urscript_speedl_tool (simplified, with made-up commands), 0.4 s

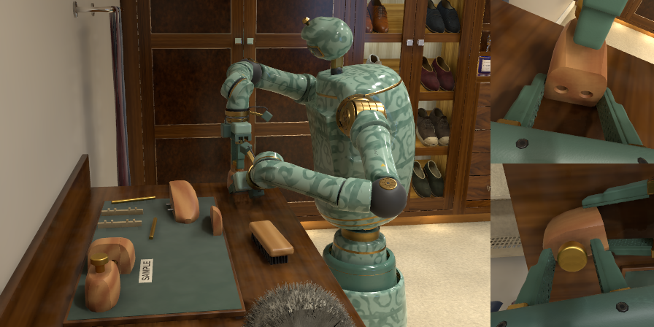R -19 416 1514, 1 100 -1, 30 -2 -95, 40. L -4 481 1477, -31 49 81, 93 -1 37, 55. Base. Camera 499, 0 27 96, 100 -1 0

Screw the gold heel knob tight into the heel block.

right: speedl(in_tool([-0.001, 0.000, -0.001, 0.00, 0.00, -0.03]), a=5)
right: rq_move(198)
left: speedl(in_tool([0.000, 0.000, 0.000, 0.00, 0.00, 0.00]), a=5)
left: rq_move(150)
set_base([0.000, 0.000, 0.000])
